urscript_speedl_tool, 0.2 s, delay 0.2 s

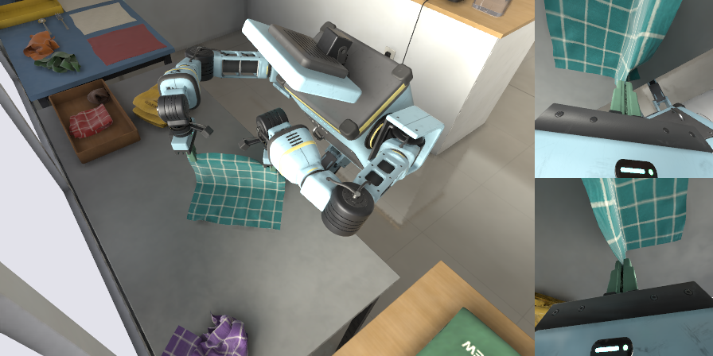R -238 814 785, 9 99 5, -9 6 -99, 2. L 19 825 753, 2 99 15, 10 -16 98, 2. Base. Camera 954, 0 76 65, 100 0 0

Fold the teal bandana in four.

speedl(in_tool([-0.005, 0.115, 0.041, 0.12, -0.03, 0.02]), a=5) # right
rq_move(248) # right
speedl(in_tool([0.002, -0.105, 0.025, -0.30, 0.00, 0.00]), a=5) # left
rq_move(248) # left
set_base([0.000, 0.000, 0.00])
